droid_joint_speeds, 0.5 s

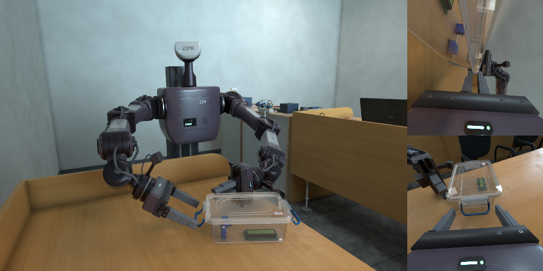R joints 87 30 -91 26 -57 56 -145, 733 -241 801, 34 80 -50, 92 -39 0, 94. L joints 68 9 -73 48 -20 37 145, 684 -152 813, 21 -98 -7, 3 -6 100, 10. Torso joints 506. Camera 1306 -439 1123, -91 37 -20, 38 92 -3

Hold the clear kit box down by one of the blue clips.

[-0.04, -0.08, -0.01, -0.05, 0.09, -0.01, 0.06, 0.15, 0.00, 0.00, 0.00, 0.00, 0.00, 0.00, 0.00, 1.00, 0.000]
